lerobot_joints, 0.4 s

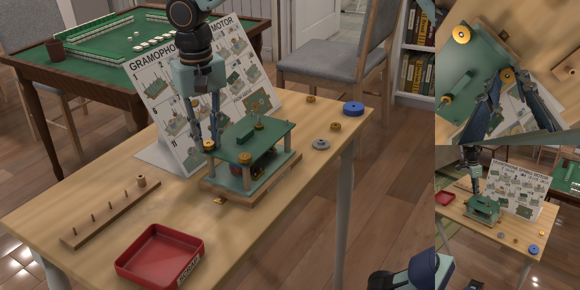R joints 2 31 -1 93 0 57 -136, 552 -27 124, 0 -1 -100, 72 69 -1, 25. Torso joints 280. Camera 189 698 611, 36 -77 -53, -92 -37 -10
{"j1.pos": 1.6, "j2.pos": 30.7, "j3.pos": -1.3, "j4.pos": 92.6, "j5.pos": -0.2, "j6.pos": 56.9, "j7.pos": -136.4, "grip.pos": 18, "t1.pos": 279.9}

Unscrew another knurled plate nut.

{"j1.pos": 5.7, "j2.pos": 30.7, "j3.pos": 4.4, "j4.pos": 92.8, "j5.pos": -3.6, "j6.pos": 56.7, "j7.pos": -165.2, "grip.pos": 27, "t1.pos": 279.5}
